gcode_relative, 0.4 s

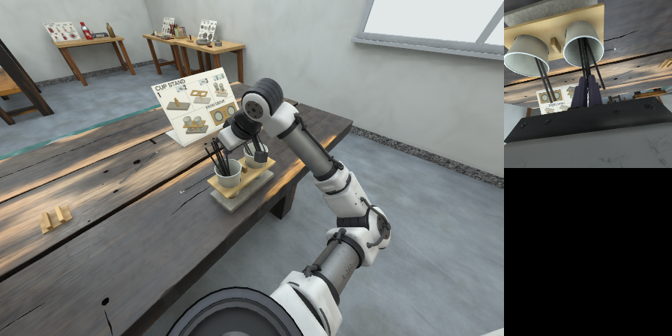R 687 -40 227, 45 32 -83, -59 81 0, 5. Base. Camera 251 -18 562, 71 -15 -69, -21 -98 0

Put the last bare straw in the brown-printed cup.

G91 G1 X5.5 Y4.3 Z-19.0 A-1.7 B2.9 C0.0 S0.0
